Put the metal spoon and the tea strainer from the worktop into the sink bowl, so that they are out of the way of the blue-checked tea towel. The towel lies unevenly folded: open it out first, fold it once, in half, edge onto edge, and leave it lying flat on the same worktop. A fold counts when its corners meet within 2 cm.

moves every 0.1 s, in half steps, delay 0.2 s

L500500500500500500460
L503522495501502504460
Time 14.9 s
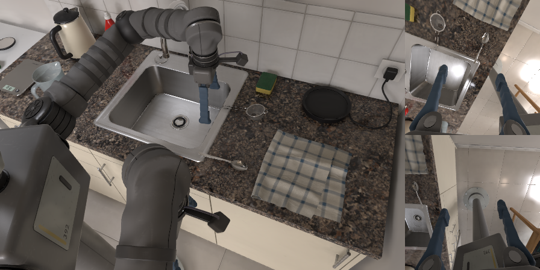C553 R478657300500600500478500402124e465616221 L495666400500600500478500402124e437631453

L508554485502506508460
L515598473505512515500
L521632465506516519460
L523654458509520522460
L524664455509520522500
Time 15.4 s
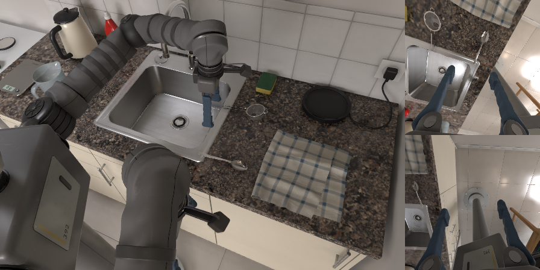C553 R478657301500600500478500402124e465616222 L496675398495600501475500403084e439634452

L524668455509520522500
L523668458506520521500
L517652468505516517500
L512628478503512511500
L507588488
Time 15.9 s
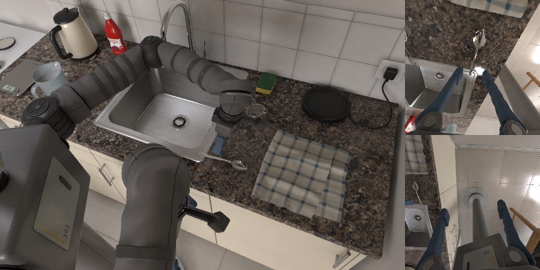C553 R478657300500600500478500402124e465616222 L501711389478597509461500408050e454650440

L503550495
hold
hold
hold
L500502500
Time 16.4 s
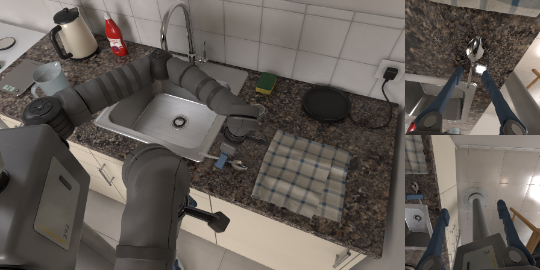C553 R478657300500600500478500402124e465616222 L502722387476597511458500409050e456656437

L502518501500498500500
L504532501
L504540501
L502536501500498500500
L502522499
L500512500
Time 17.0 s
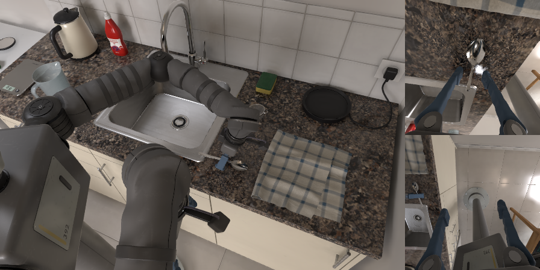C553 R478657300500600500478500402124e465616221 L502726387476597510459500409050e456659437

hold
hold
L500502500500500500490
L500500500500500500490
L500498500500502500490
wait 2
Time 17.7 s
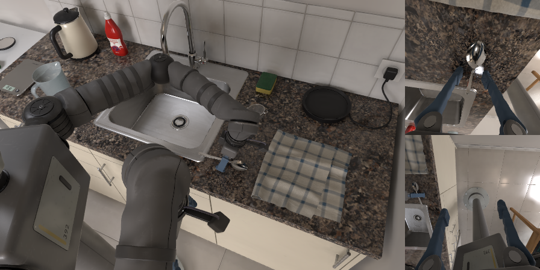C553 R478657300500600500478500402124e465616221 L503728388476597510460500409050e456660437

L500500500500500500461
hold
hold
hold
hold
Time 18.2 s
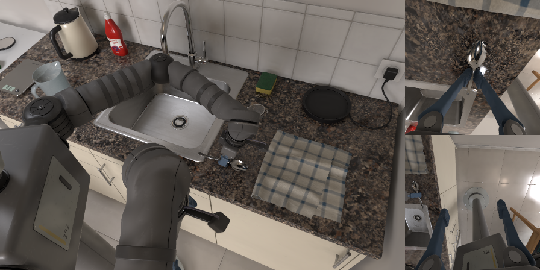C553 R478657300500600500478500402124e465616221 L503728388477597510459500409006e456660437

L497466503
L491434511
L474408537500506500500
L451406567501512502500
L427432599501518502500
L412460618501522502500
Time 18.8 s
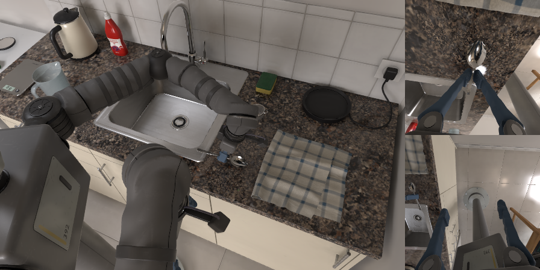C553 R478657300500600500478500402124e465616221 L501718390477597511458500409005e453653441

L403484629501522502500
L400494632501524502500
L398498633501524502500
L400502632501524502500
L400512632501524502500
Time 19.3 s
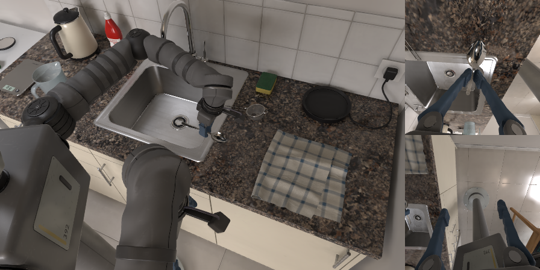C553 R478657300500600500478500402124e465616221 L483711414479597514445500416005e430648461

L406528626502524501500
L421566605502520501500
L442604578502514501500
L464638546501508502500
L483654522
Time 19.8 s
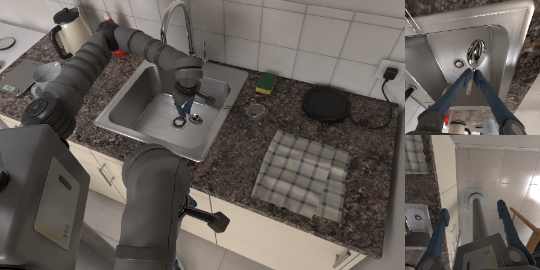C553 R478657301500600500478500402124e465616221 L465717438481597517433500426005e405651471

L493662506
L498664501e527540492
L498660499
L499650498
L500624500
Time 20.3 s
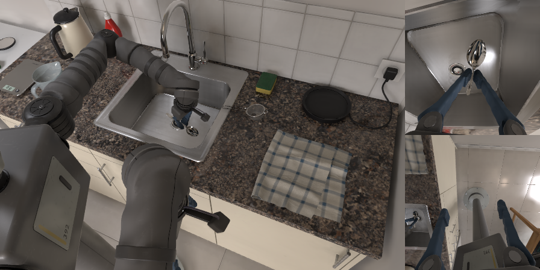C553 R478657300500600500478500402124e465616221 L462744442480596518431499428005e406658471

L500594500
L502554499
L500526500
hold
hold
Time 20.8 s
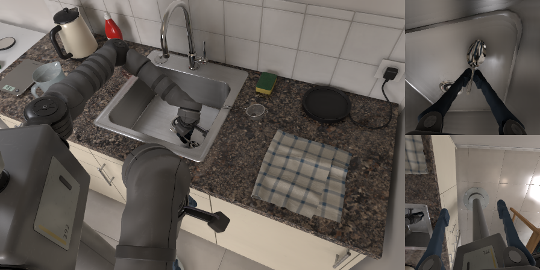C553 R478657301500600500478500402124e465616222 L461768442481596518431500428005e411666469

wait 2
L500504500
L500510500
L500514500
L502514499
L501514498
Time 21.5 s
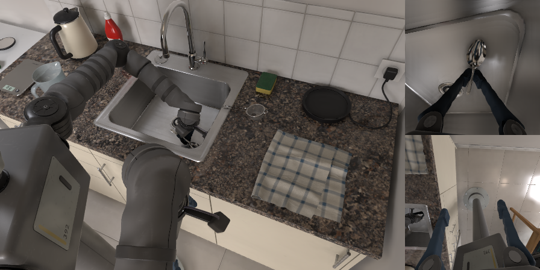C553 R478657300500600500478500402124e465616221 L461770442481597518431500428005e412666469

L500500500
hold
hold
hold
hold
